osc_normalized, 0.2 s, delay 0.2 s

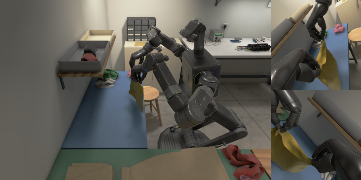R 473 15 1042, 21 9 -97, 90 38 23, 0, tips 15 42 123, 21 57 125, 4 55 124, -12 52 121, -28 54 109. L 447 165 1040, 8 -12 -99, -58 80 -15, 0, tips 15 -42 123, 21 -55 125, 4 -53 124, -12 -50 122, -28 -51 109. Base. Camera 480 1033 1538, -1 -84 -55, -100 1 0

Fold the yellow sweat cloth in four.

[-0.028, -0.017, 0.014, 0.004, -0.007, -0.031, 0.99, 0.000, 0.000, 0.000, 0.000, 0.000, 0.000, 0.000, 0.000, 0.000, 0.000, 0.000, 0.000, 0.000, 0.000, 0.000, 0.007, -0.005, 0.017, 0.000, 0.001, -0.028, 1.00, 0.000, 0.000, 0.000, 0.000, 0.000, 0.000, 0.000, 0.000, 0.000, 0.000, 0.000, 0.000, 0.000, 0.000, 0.000, 0.000, 0.000, 0.000]
